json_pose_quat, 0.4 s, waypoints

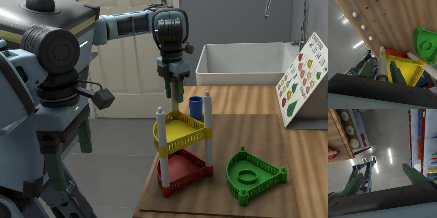R 268 -373 327, 0 0 -100, 0 -100 0, 110. L 355 190 221, 0 1 -100, 71 -71 0, 44. Base. Camera 551 -901 676, -19 89 -41, 98 18 -7
{"right": {"position": [0.268, -0.373, 0.327], "rotation": [0.001, -1.000, 0.000, -0.001], "gripper": 0.110}, "left": {"position": [0.355, 0.190, 0.221], "rotation": [0.003, -0.924, -0.381, -0.001], "gripper": 0.044}, "base": [0.000, 0.000, 0.000]}

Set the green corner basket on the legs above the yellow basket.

{"left": {"position": [0.367, 0.188, 0.301], "rotation": [0.002, -0.912, -0.411, -0.002]}}
